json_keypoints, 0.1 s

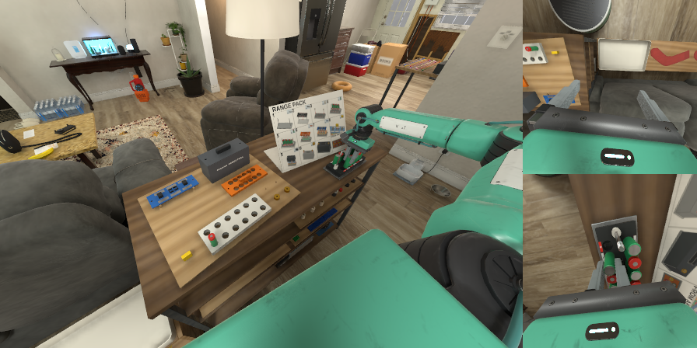R 489 -672 77, 0 1 -100, 99 15 0, 20. L 405 349 367, 0 0 -100, 0 100 0, 110. Base. Head -28 45. Camera 126 -39 599, 63 -33 -71, -46 -89 0
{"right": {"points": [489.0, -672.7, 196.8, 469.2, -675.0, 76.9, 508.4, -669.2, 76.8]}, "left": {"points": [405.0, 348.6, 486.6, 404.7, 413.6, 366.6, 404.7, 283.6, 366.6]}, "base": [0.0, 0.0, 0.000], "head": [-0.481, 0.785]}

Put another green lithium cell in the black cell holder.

{"right": {"points": [488.9, -672.9, 191.5, 474.1, -674.5, 71.5, 503.5, -670.2, 71.5]}, "left": {"points": [404.9, 348.5, 486.7, 404.7, 413.4, 366.6, 404.7, 283.4, 366.7]}, "head": [-0.479, 0.785]}
